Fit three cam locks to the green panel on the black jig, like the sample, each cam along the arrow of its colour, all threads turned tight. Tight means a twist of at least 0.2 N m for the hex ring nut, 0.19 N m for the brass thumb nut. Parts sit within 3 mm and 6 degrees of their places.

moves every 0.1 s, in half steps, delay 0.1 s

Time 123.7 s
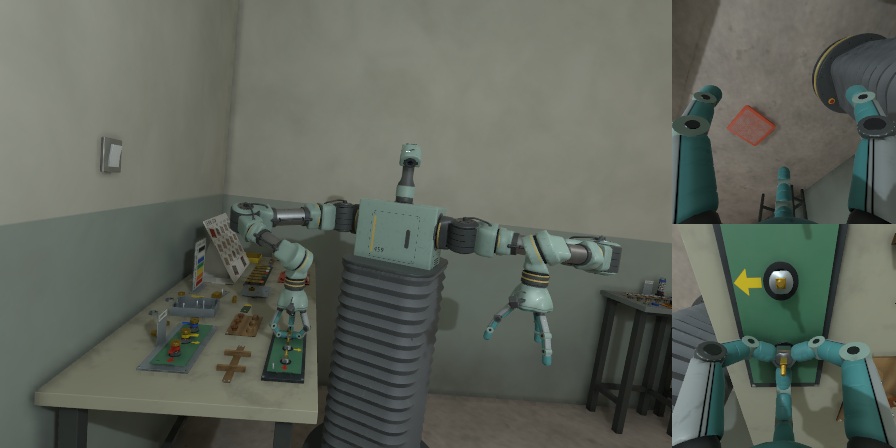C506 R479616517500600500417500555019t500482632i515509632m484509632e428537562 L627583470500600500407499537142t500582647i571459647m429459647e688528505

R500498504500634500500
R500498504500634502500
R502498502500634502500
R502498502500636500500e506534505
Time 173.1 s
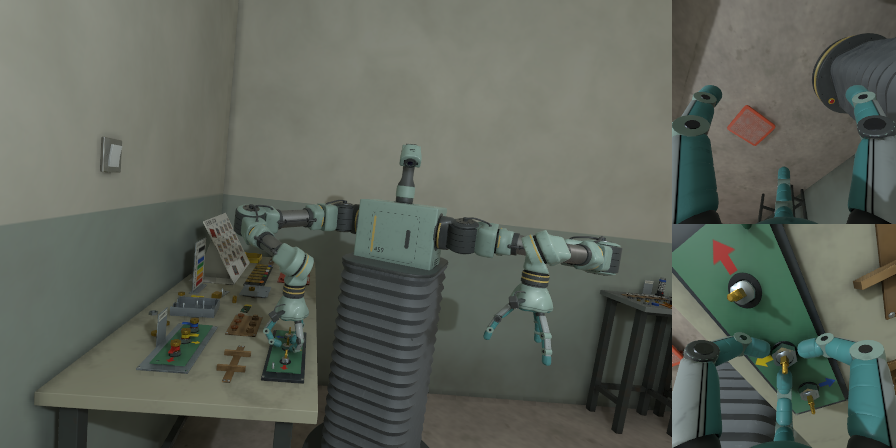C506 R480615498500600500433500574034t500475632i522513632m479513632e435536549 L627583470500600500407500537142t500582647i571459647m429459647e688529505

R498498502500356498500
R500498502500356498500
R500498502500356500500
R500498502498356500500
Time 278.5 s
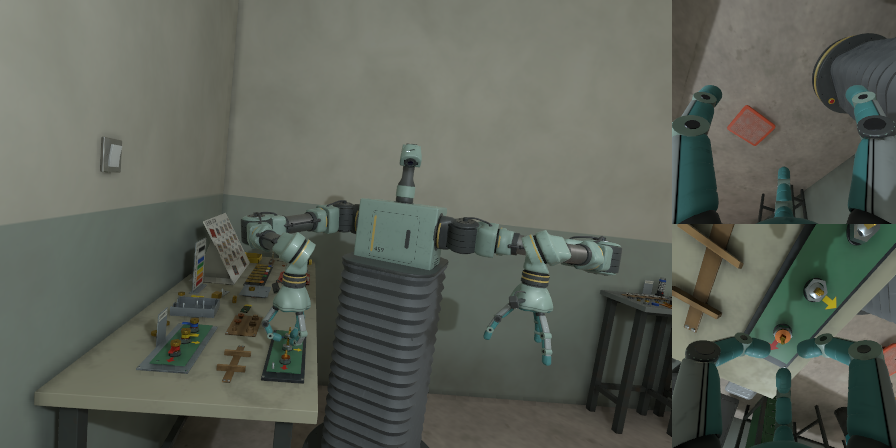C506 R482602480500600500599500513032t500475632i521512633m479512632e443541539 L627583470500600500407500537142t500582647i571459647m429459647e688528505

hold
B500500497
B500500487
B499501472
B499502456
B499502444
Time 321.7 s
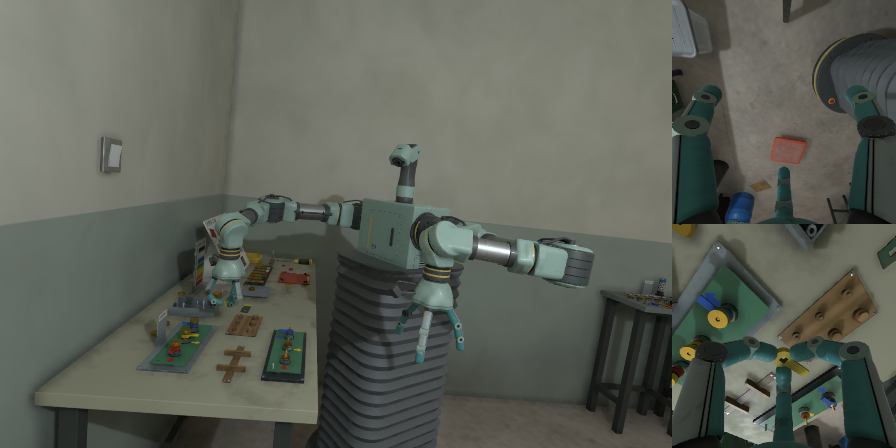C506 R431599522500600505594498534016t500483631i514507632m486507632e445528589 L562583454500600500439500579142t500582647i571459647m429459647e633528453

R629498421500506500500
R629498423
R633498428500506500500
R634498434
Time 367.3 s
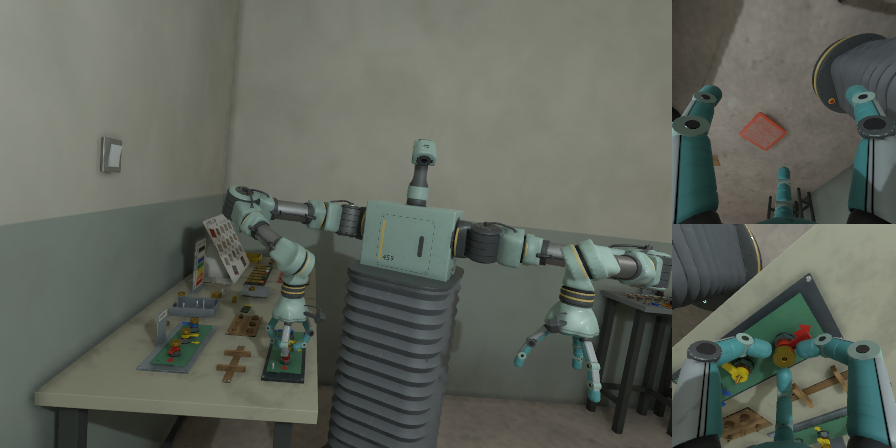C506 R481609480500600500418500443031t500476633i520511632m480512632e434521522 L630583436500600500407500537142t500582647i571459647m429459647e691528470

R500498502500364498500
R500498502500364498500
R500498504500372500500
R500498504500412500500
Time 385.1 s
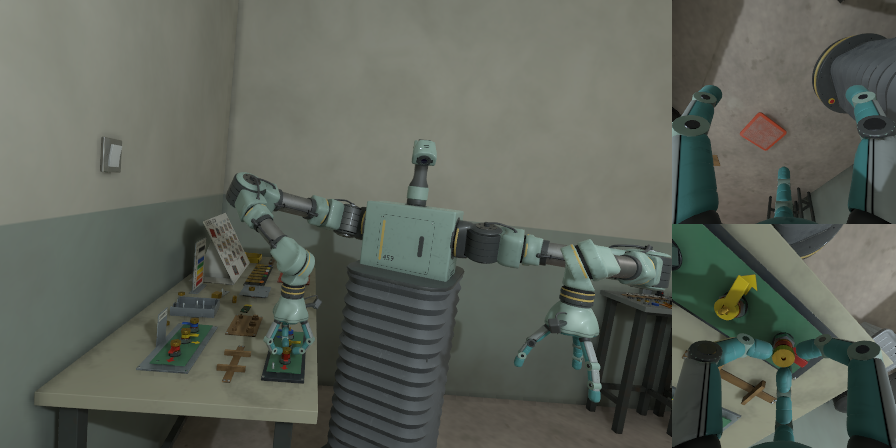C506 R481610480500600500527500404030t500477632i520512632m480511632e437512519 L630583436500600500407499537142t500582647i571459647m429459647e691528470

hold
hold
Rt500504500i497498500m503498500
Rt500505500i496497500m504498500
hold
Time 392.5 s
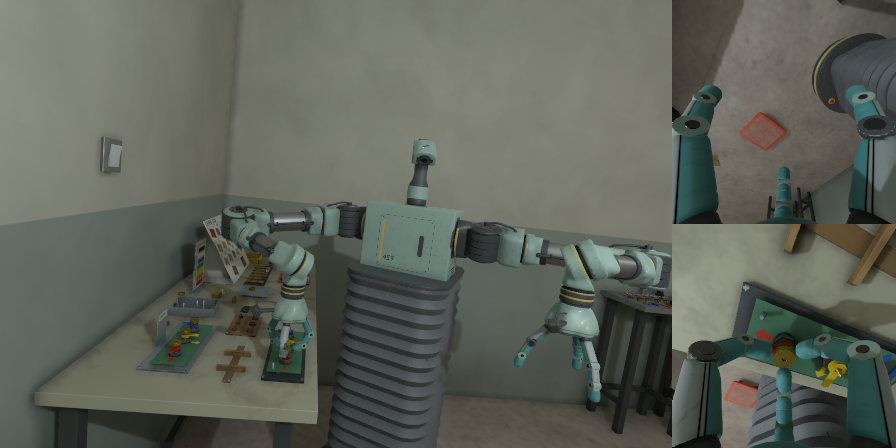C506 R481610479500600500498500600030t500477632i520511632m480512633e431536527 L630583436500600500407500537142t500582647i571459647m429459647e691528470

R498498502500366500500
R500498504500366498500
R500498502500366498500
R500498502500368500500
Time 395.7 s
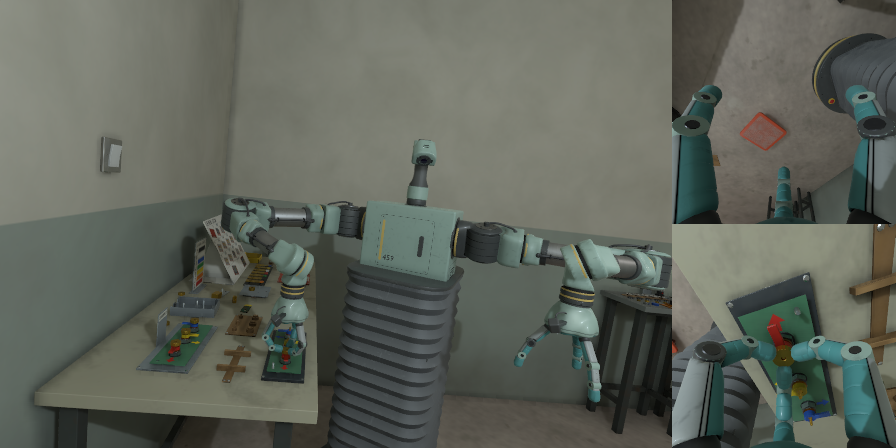C506 R481610480500600500436500577019t500482631i515509632m485509632e432531526 L630583436500600500407500537142t500582647i571459647m429459647e691528470

R500498502500622500500
R498498502500622500500
R498498502500622500500m509494494
R498498502500614502500i490496494
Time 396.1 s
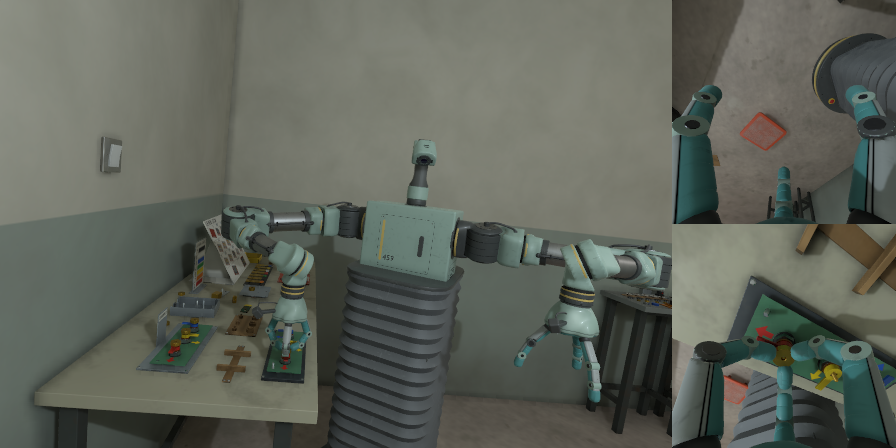C506 R481610480500600500505500600019t500482631i516508632m486510632e431537528 L630583436500600500407499537142t500582647i571459647m429459647e691528470

R498498502500596502500t500507496i489496493m510492493
R500498502500582500500t500508495i487496492m510489491e502514500
R500498502500572500500t500509495i486496491m512488490
R500498502500572500500
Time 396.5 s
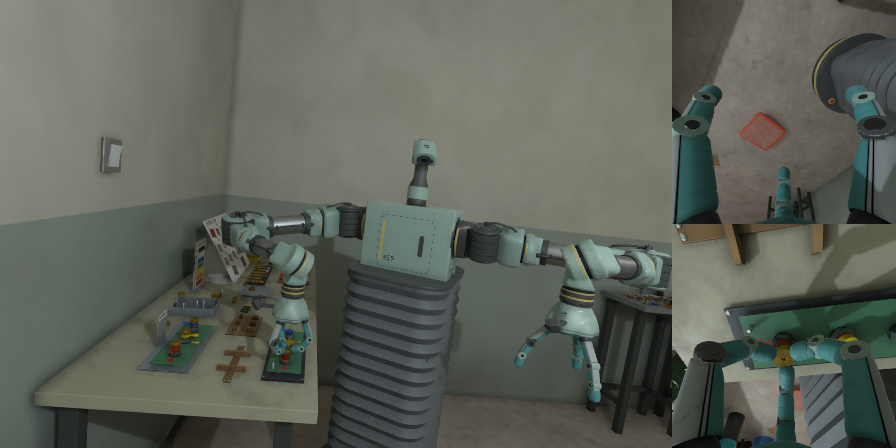C506 R481610480500600500559500580019t500482631i516507631m486511632e431541529 L630583436500600500407499537142t500582647i571459647m429459647e691528470

R500498502500570500500m511487490
R500500502500570500500i485497491
R498500502500570500500
R498500502500572500500
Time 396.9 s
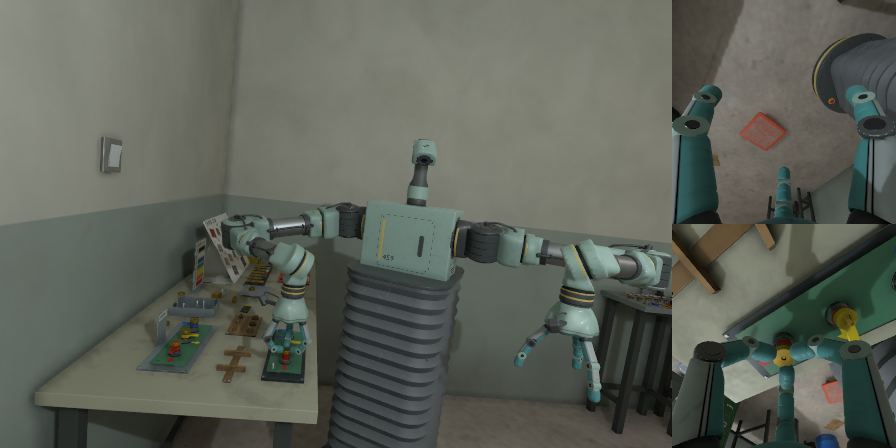C506 R481610480500600500587500548019t500482631i516507632m487511632e432544529 L630583436500600500407499537142t500582647i571459647m429459647e691528470

R498500502500572500500
R498500502500558500500
R498500502500536500500i484498490m510486489
hold
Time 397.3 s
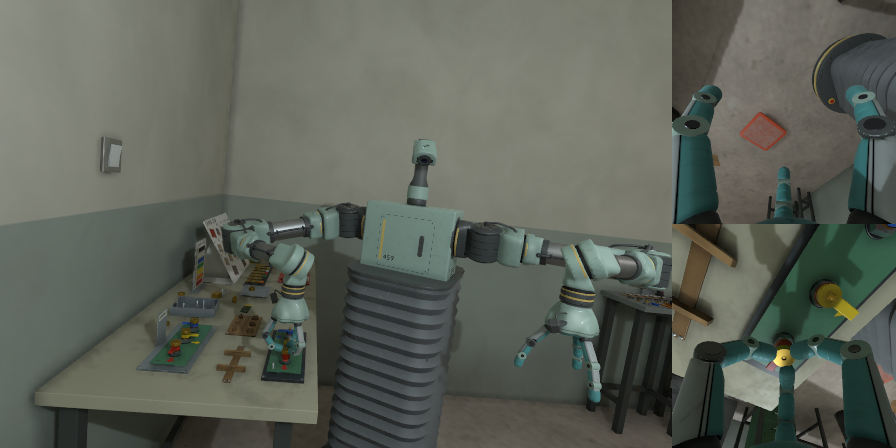C506 R481610480500600500599500511019t500482631i516507632m487512632e432547530 L630583436500600500407499537142t500582647i571459647m429459647e691528470

hold
Rt500508495i483499490m510484489
hold
hold
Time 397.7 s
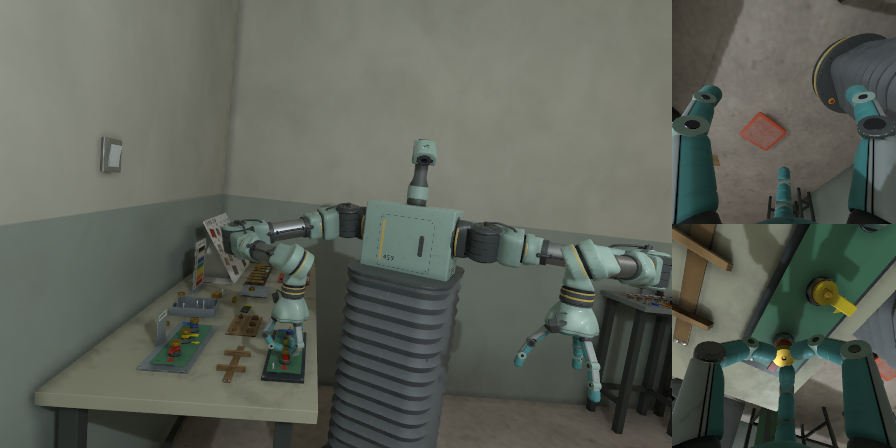C506 R481610480500600500600500508019t500482631i516507632m487512632e432548530 L630583436500600500407499537142t500582647i571459647m429459647e691528470

Ri483500490m509484489
hold
hold
Ri483501490m509483489
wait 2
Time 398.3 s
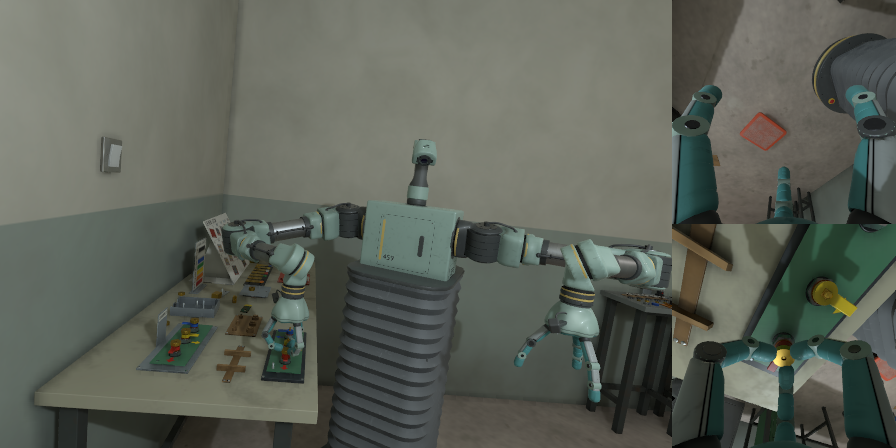C506 R481610480500600500600500508019t500482631i516507632m486511632e432548530 L630583436500600500407499537142t500582647i571459647m429459647e691528470

R498500502500512500500
R498500502500522500500
R498500502500532500500i482502491
R498500502498532500500
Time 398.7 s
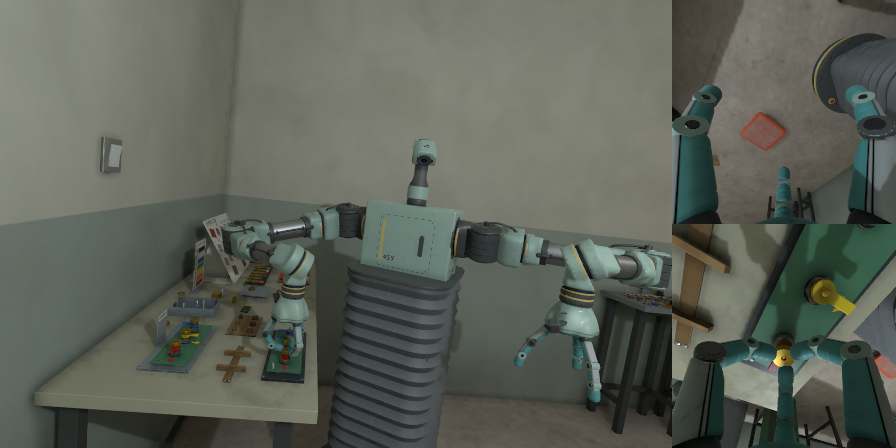C506 R481610480500600500600500503019t500482631i516507632m486511632e432548530 L630583436500600500407499537142t500582647i571459647m429459647e691528470

R498500502498522500500
hold
R498500502500504500500
Ri482503490m510483488
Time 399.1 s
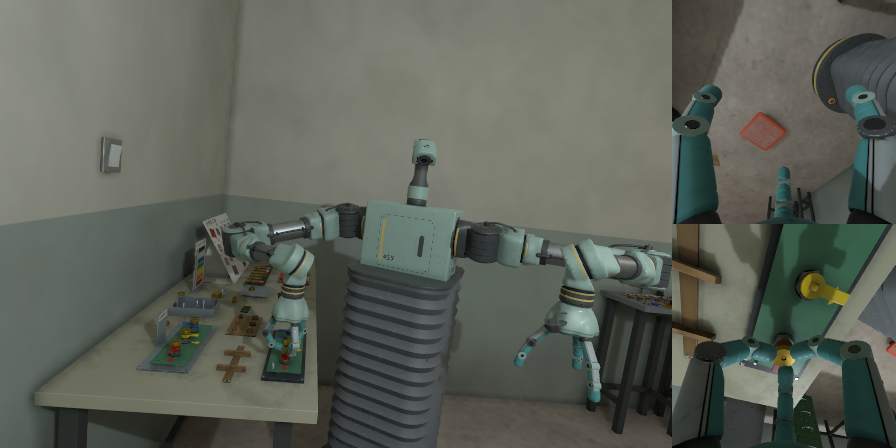C506 R481610480500600500599500489019t500482631i516507632m486510632e432550530 L630583436500600500407499537142t500582647i571459647m429459647e691528470

hold
hold
Rm509483489
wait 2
Rt500504498i492499496m506493495
Rt500500501i499500500m501500500
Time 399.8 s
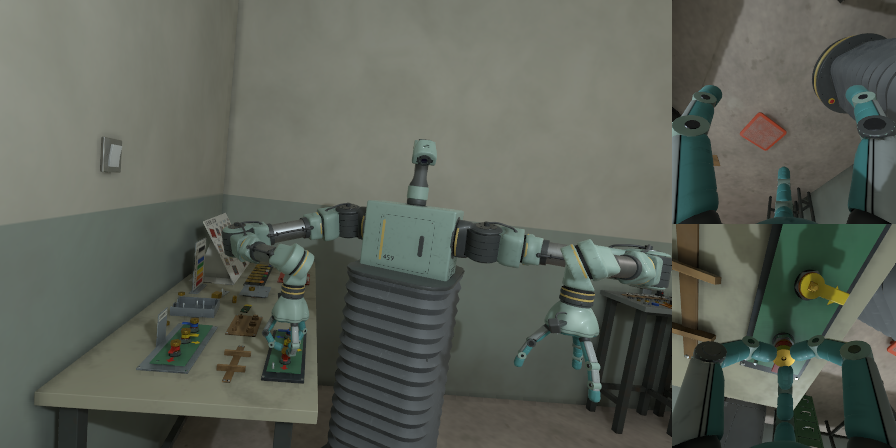C506 R481610480500600500599500489019t500482631i516507632m486510632e432550530 L630583436500600500407499537142t500582647i571459647m429459647e691528470

Rt500498500i501501500m499501500
Rt500497500i502502500m497501500
Rt500495500i503502500m496501500
Rt500495500i505504500m494502500
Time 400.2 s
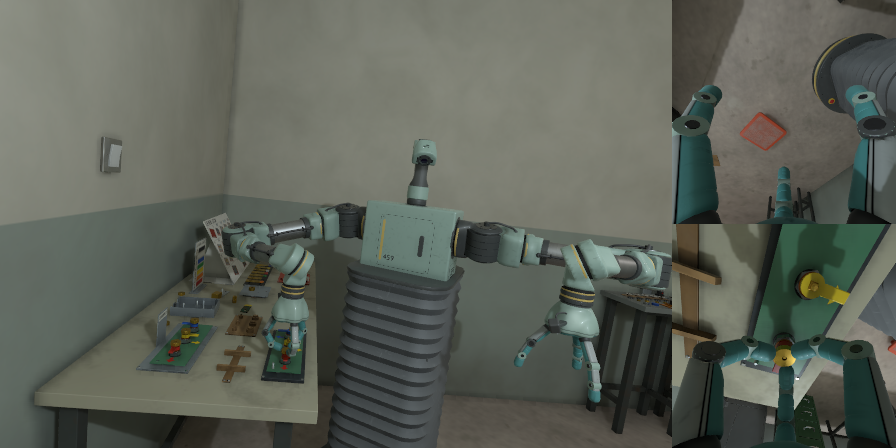C506 R481610480500600500599500488022t500481631i517508632m485512632e432550530 L630583436500600500407499537142t500582647i571459647m429459647e691528470

Rt500496501i505504501m494501500
Rt500497501i503503500
Ri501502500
hold
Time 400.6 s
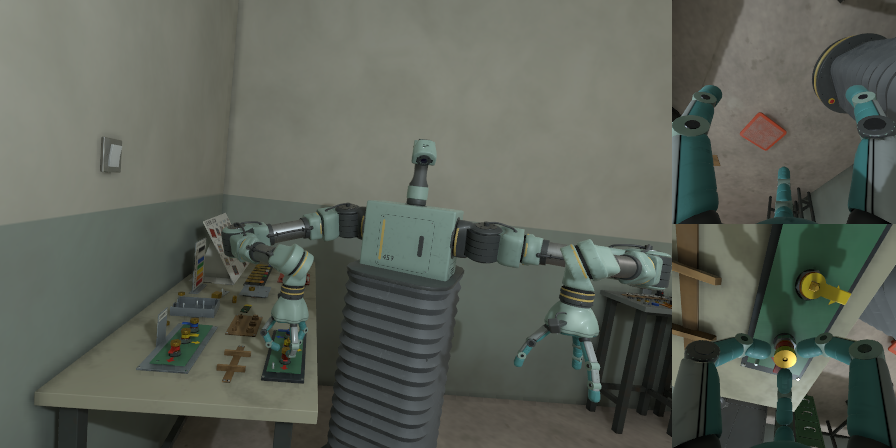C506 R481610480500600500599500488034t500475632i522512632m478513632e432550531 L630583436500600500407499537142t500582647i571459647m429459647e691528470

R500486502500498500500i500501501
R500468502500494500500
R485450508500482500500
R460440520500460500500
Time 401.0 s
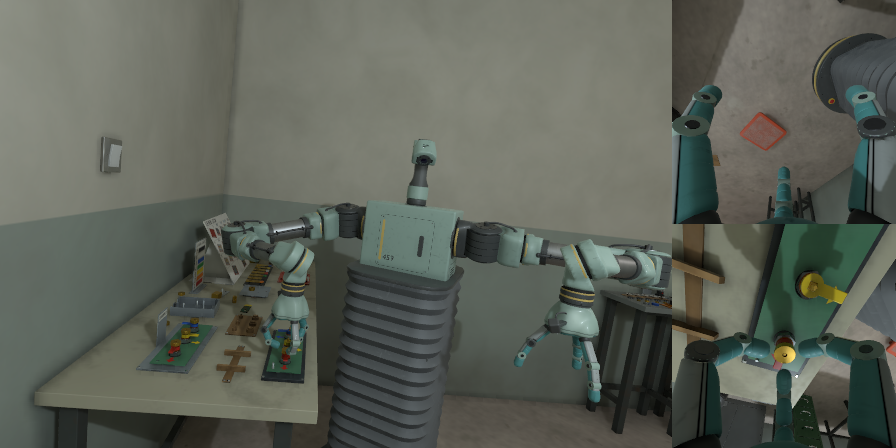C506 R481607480500600500600500490035t500475632i522513633m478513632e432549530 L630583436500600500407500537142t500582647i571459647m429459647e691528470

R424450536500438500500
R392470549500420498500
R373488559500410498500
R365496562500404498500
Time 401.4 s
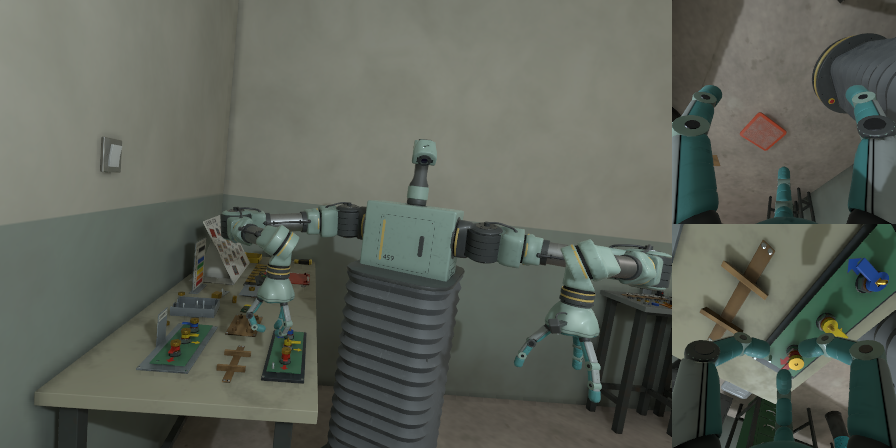C506 R467600486500600500596500528035t500475632i522513633m478513632e427539540 L630583436499600500407499537142t500582647i571459647m429459647e691528470

R365498562500402500500
R365500560500402502500
R365498560500402502500
R365498560500402500500
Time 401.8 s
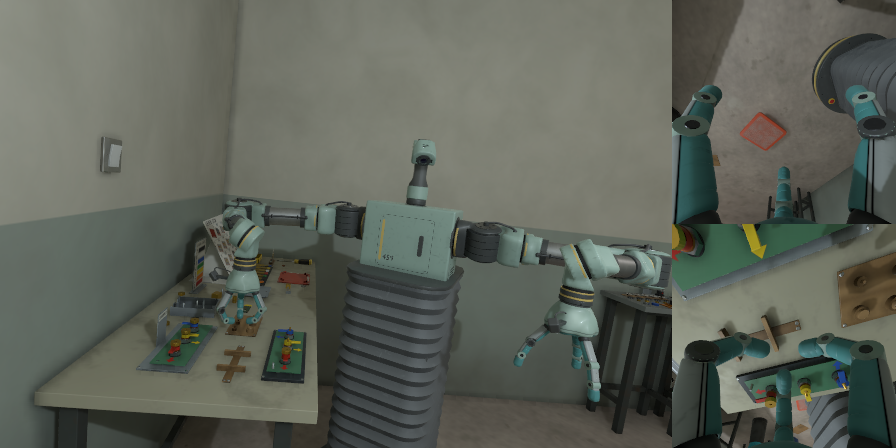C506 R443600497500600500564500577035t500475632i522513633m478513632e423533562 L630583436500600500407500537142t500582647i571459647m429459647e691528470

R365498560500402500500
R365498560500402500500
R365498560500402502500
R365498560500402502500
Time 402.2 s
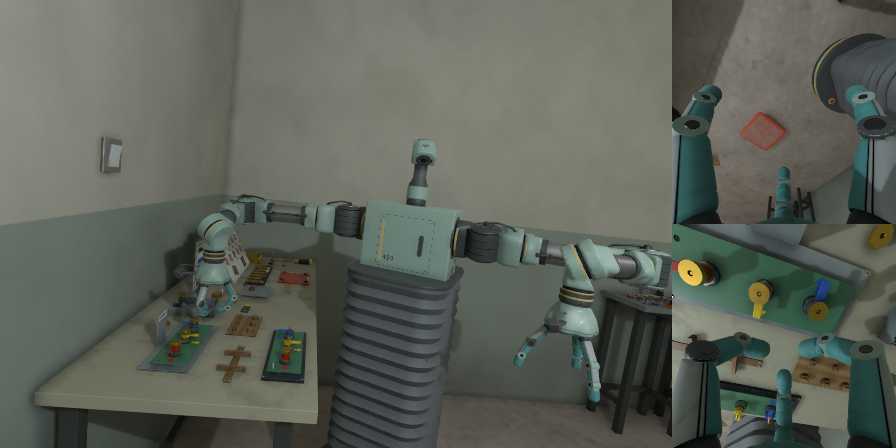C506 R419600507501600500510500600035t500475632i522513633m478513632e424531576 L630583436500600500407500537142t500582647i571459647m429459647e691528470

R365498560500404502500
R365498560500406500500
R379510555500424500500
R401534546500452500500
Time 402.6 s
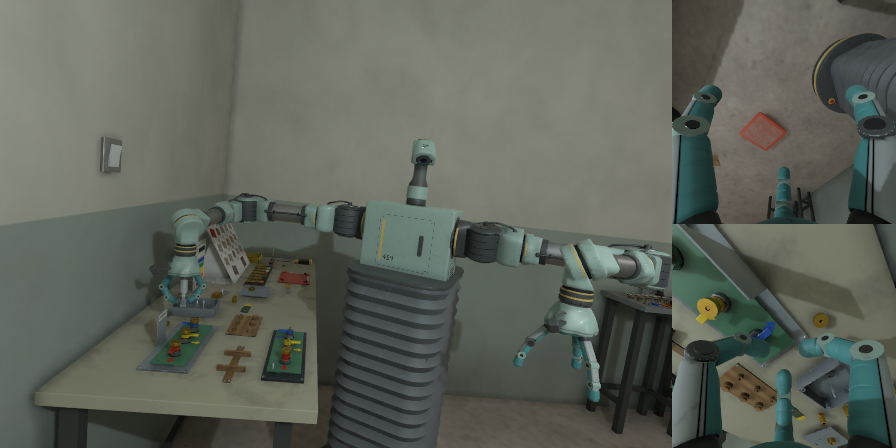C506 R395600518501600500454500589035t500475632i522513633m478513632e425530581 L629583436500600500407500537142t500582647i571459647m429459647e691528470

R434552531500478502500
R466552516
R489538507
hold
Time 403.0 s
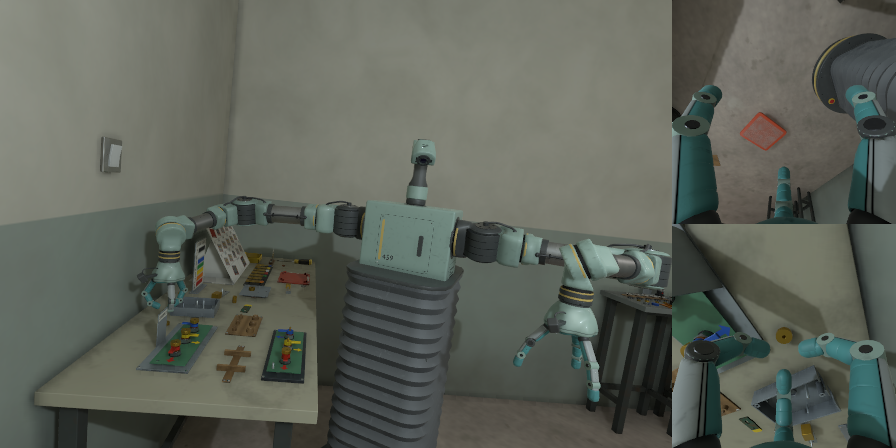C506 R383609524500600500441500581035t500475632i522513633m478513632e424533578 L629583436500600500407500537142t500582647i571459647m429459647e691528470

hold
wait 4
R502496500
R504496498
hold
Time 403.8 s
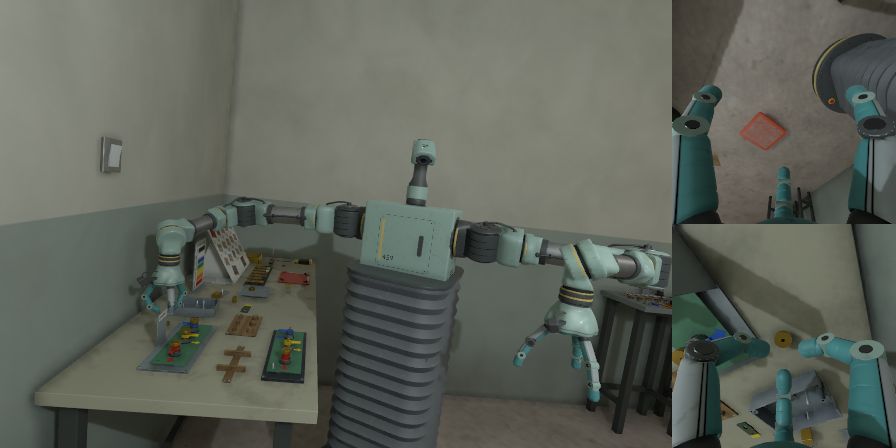C506 R383610524500600500441500581035t500475632i522513633m478513632e424533578 L629583436500600500407500537142t500582647i571459647m429459647e691528470

hold
hold
R502512502e497498490
R502526502
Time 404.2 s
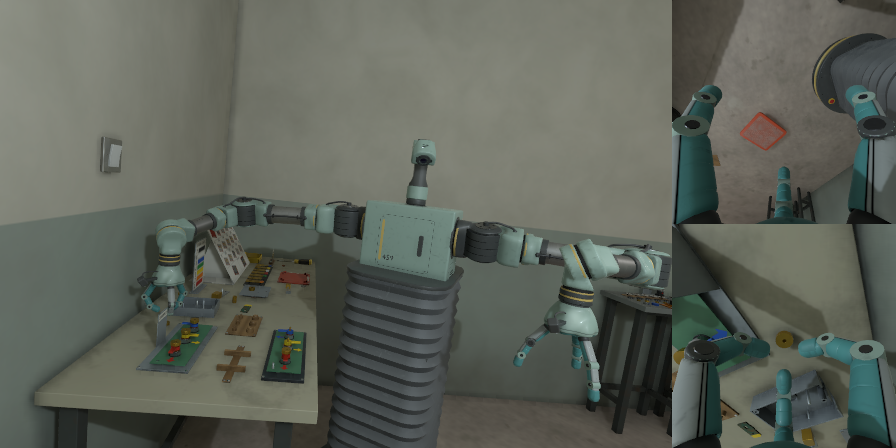C506 R384610523500600500441500581035t500475632i522513633m478513632e424533578 L629583436500600500407500537142t500582647i571459647m429459647e691528470

R502538502
R502542500498502500500
R502536502
R502526502
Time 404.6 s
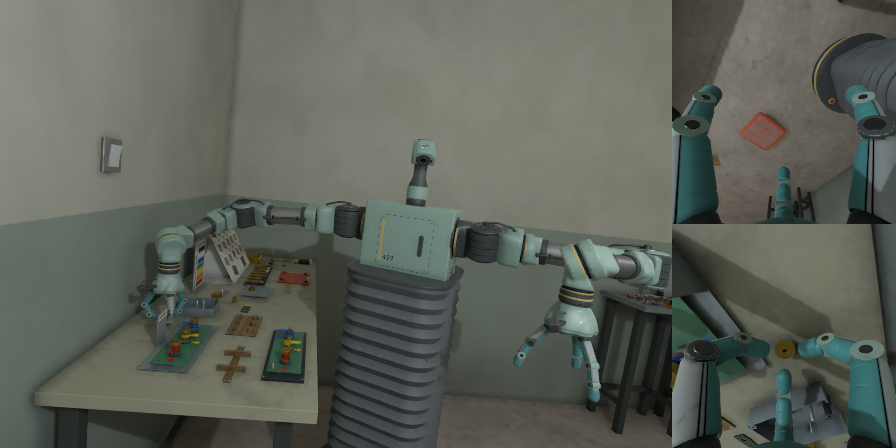C506 R384617523500600500442500581035t500475632i522513633m478513632e424534577 L629583436500600500407500537142t500582647i571459647m429459647e691528470

R502514502
R502504500
hold
hold
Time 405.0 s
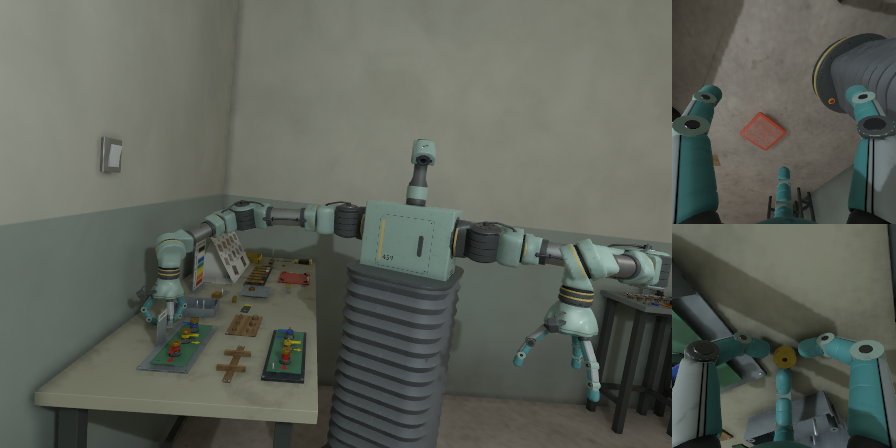C506 R384620523500600499442501582035t500475632i522513633m478513632e424535576 L629583436500600500407500537142t500582647i571459647m429459647e691528470

Rt500504501i496497500m503498501
Rt500505501i495497500m504498501
Rm504498500
Rt500504500i495497500m505497500
Ri495497500m505497500
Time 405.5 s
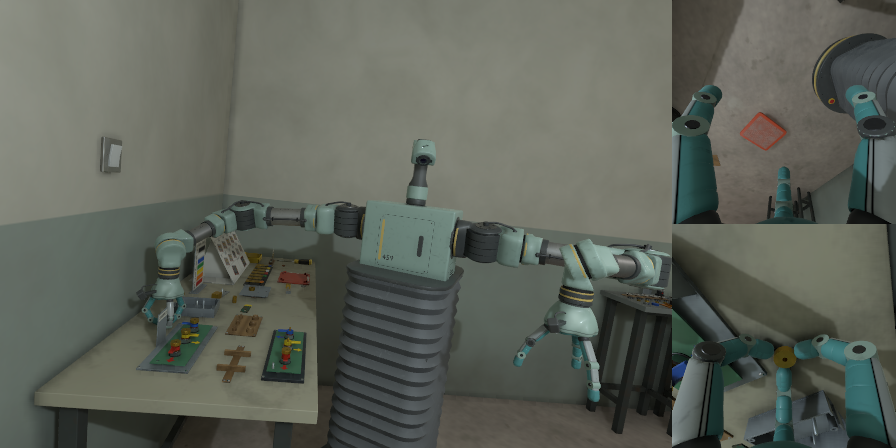C506 R384620523500600499442501582026t500479633i518510633m481511633e424535576 L629583436500600500407500537142t500582647i571459647m429459647e691528470

Rt500504500i495497500m505497500
Rt500499499i499499499m501499499
Rt500501498i496498497m504498497
Rt500503497i493497495m506497495
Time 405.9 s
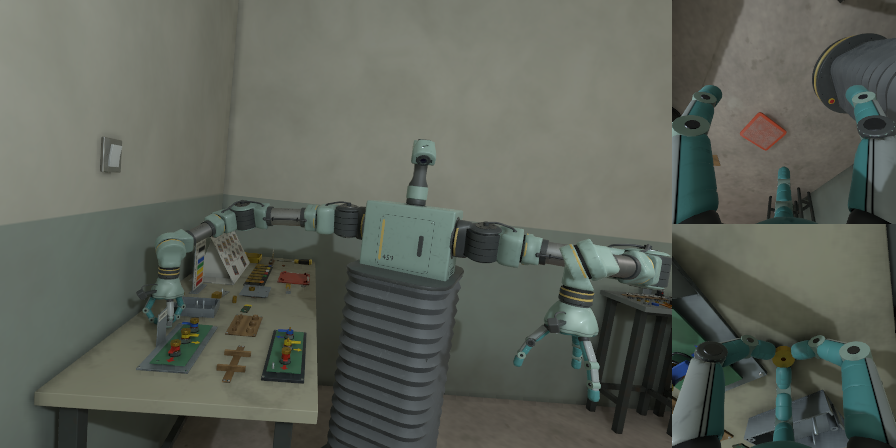C506 R384620523500600499442501582022t500480633i516509634m483509633e424535576 L629583436500600500407500537142t500582647i571459647m429459647e691528470

Rt500505497i492496495m508496495
R502494500
R502476500m507497496
R502452500500498500500
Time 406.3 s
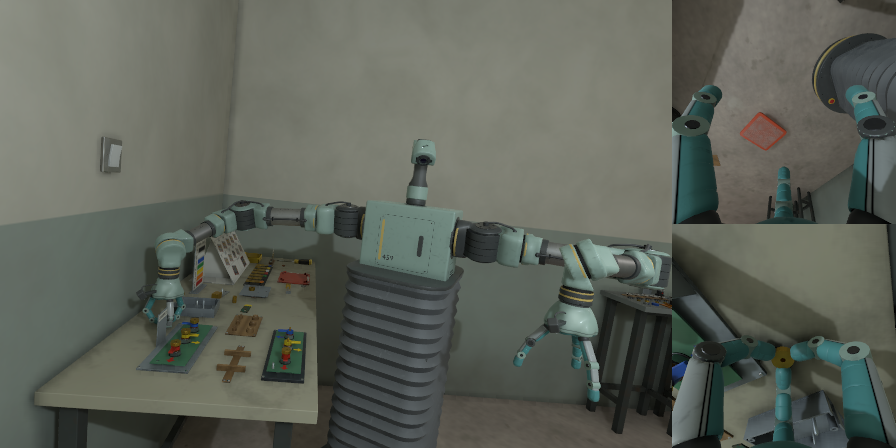C506 R384620523500600500442501582019t500481632i515508632m484508632e424535576 L629583436500600500407500537142t500582647i571459647m429459647e691528470

R508420503500488500500
R524402505500474500500
R564416507500452500500
R606448509500434500500
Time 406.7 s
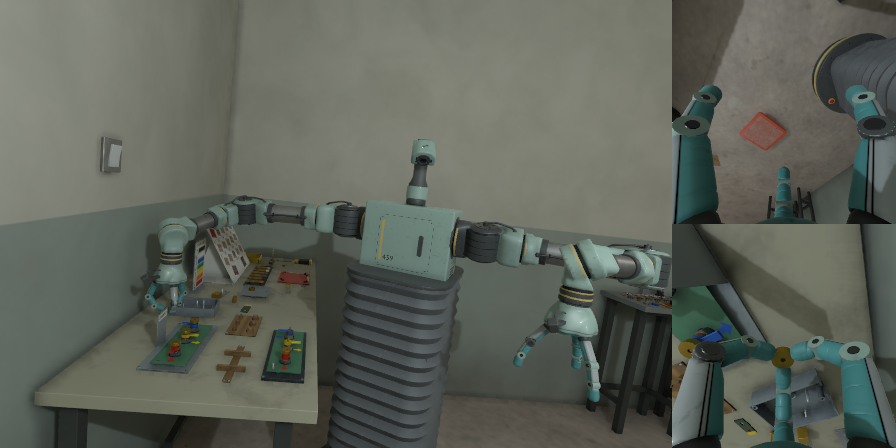C506 R386606523500600499435501576019t500481632i515508632m484508632e424532580 L629583436500600500407500537142t500582647i571459647m429459647e691528470

R636478511500422500500
R644490512500420500500
R634496510500426500500
R618498511500436498500
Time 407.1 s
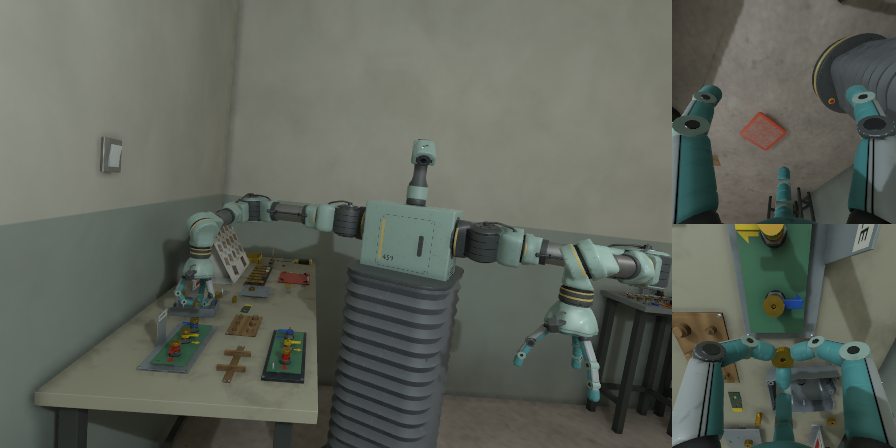C506 R409602525499600500408500538019t500481632i515508632m484508632e427530591 L630583436500600500407500537142t500582647i571459647m429459647e691528470

R590498508500452498500
R562498507500468498500
R532498503500484498500
R514498503
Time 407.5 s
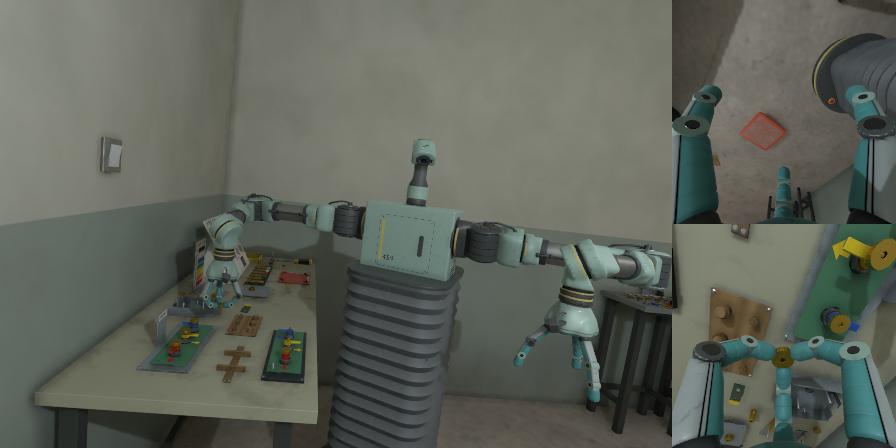C506 R424602526500600500401500511019t500481632i515508632m484508632e428530595 L630583436500600500407500537142t500582647i571459647m429459647e691528470

hold
R502498502500500500500
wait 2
B499500500
Ri494495495 B492496500
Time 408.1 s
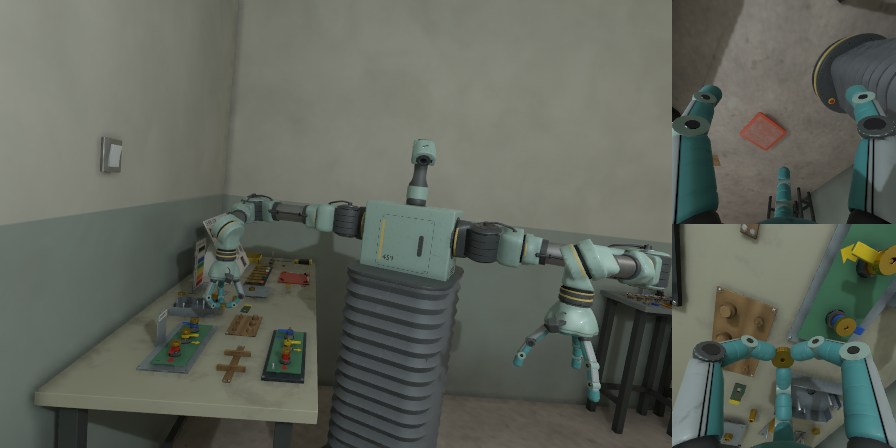C506 R425602526500600500400500509019t500481632i515508632m484508632e428530595 L629583436500600500407500537142t500582647i571459647m429459647e691528470

B480488499
B466480499
B455474498
B450471498
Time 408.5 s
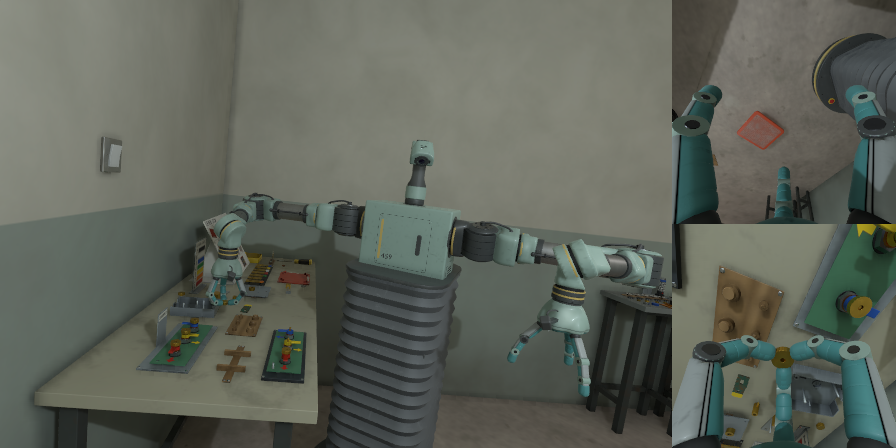C506 R424602536500600500400500509019t500481632i515507632m485509632e428530604 L629584445500600501407499537142t500582647i571459647m429459647e690528478

B451471498
B457476499
B469483499
B484491499
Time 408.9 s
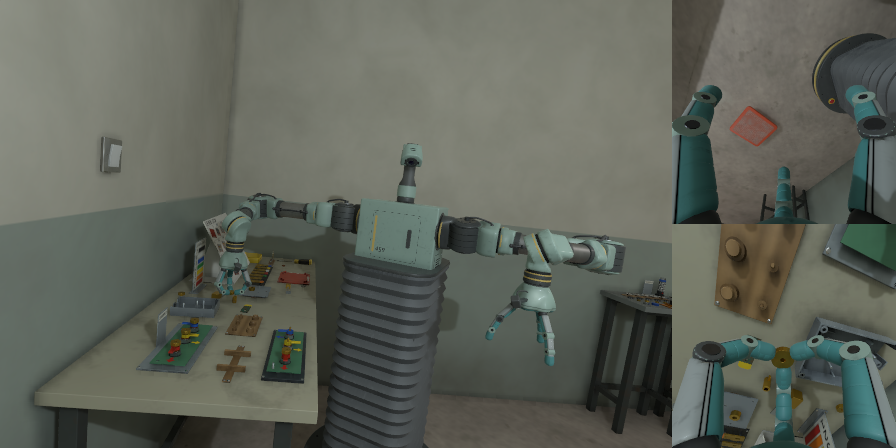C506 R422602561500600499401501510019t500481632i515507632m485509632e427530627 L626582469500600499407500538142t500582647i571459647m429459647e688528500

Ri493497496m506496497
hold
hold
hold
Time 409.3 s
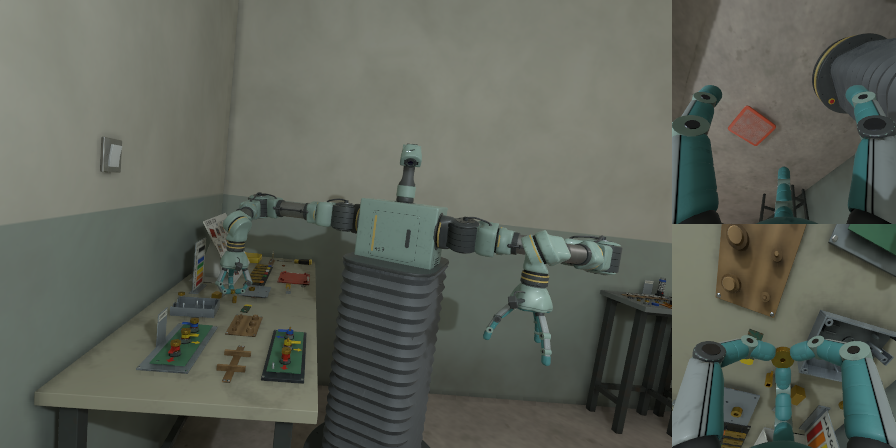C506 R422602561500600500401500510019t500481632i515508632m484508632e426530631 L626584470500600501407499538142t500582647i571459647m429459647e688528504

hold
hold
hold
hold
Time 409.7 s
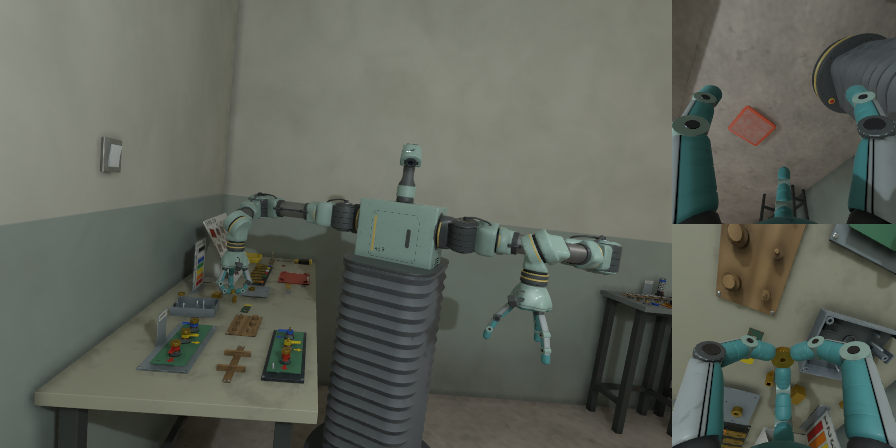C506 R422602563500600500401500510019t500481632i515508632m484508632e427530632 L626583471500600500407500538142t500582647i571459647m429459647e688528504

hold
hold
hold
R511490493500492500500
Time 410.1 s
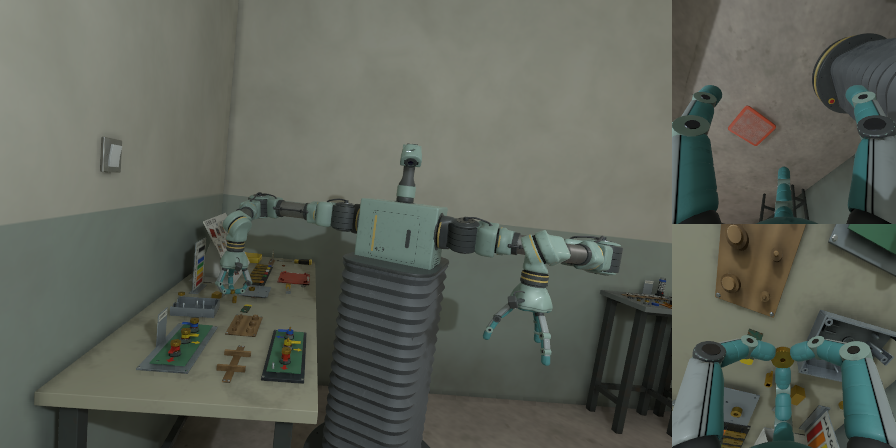C506 R422602562500600500401500510019t500481632i515508632m484508632e427530631 L626583470500600500407500538142t500582647i571459647m429459647e688528504

R522484480500482500500
R543484454500464500500
R561490436500448500500
R580494416500432500500
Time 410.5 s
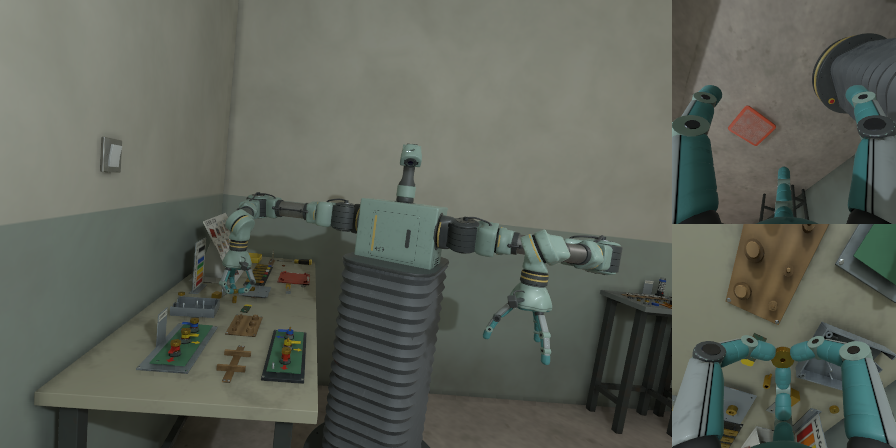C506 R427600557500600500400500497019t500481632i515508632m484508632e426530628 L626583470500600500407500538142t500582647i571459647m429459647e688528504

R591496405500424500500i494496496m507497495
R597496400498420500500
R600498398498420500500
R599498400498418500500e502492355
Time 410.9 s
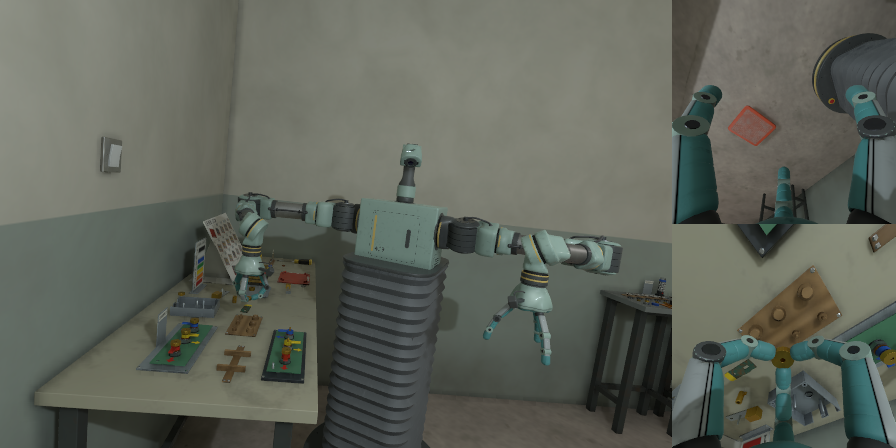C506 R442600540500600500412500452019t500481632i515508632m484508632e422530609 L626583470500600500407500538142t500582647i571459647m429459647e688528504

R597498400500418500500
R597496400500418500500
R598496398500420500500
R597496400498420498500
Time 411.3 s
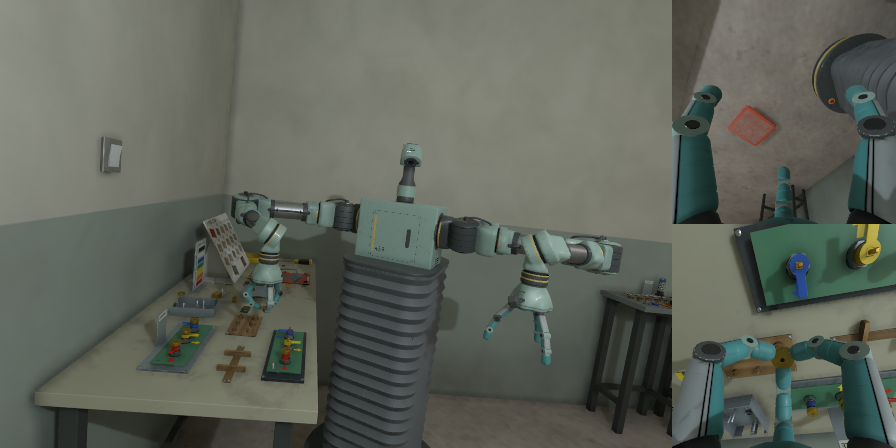C506 R459600521500600500447500415019t500481632i515508632m484508632e423529583 L626583470500600500407500538142t500582647i571459647m429459647e688528504

R593498401498420498500
R584504413498428498500
R570510427500440500500
R547520453498458500500
